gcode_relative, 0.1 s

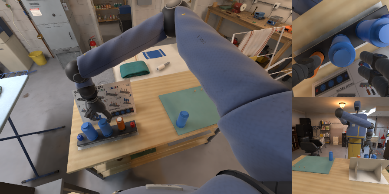R 584 190 223, 1 1 -100, 44 90 1, 71, tips 0 -48 176, 15 46 178, -15 46 178. Head -9 48. Camera 137 -15 880, 66 -11 -75, -16 -99 0

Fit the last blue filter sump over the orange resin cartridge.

G91 G1 X-0.1 Y-15.0 Z8.9 A0.0 B0.0 C2.7 S76.1
